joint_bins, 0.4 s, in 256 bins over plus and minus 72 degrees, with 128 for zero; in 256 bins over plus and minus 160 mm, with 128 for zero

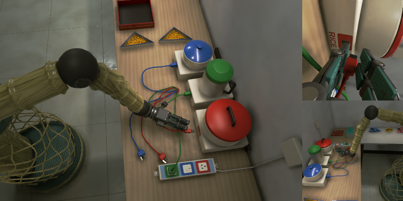R joints 107 -2 2 90 -136 -70 -95, 933 -328 82, 77 -62 -14, 2 -20 98, 23. Torso joints 696. Camera 661 -609 1092, 14 41 -90, 95 -32 1

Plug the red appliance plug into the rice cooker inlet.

123 126 122 126 117 129 126 0 128
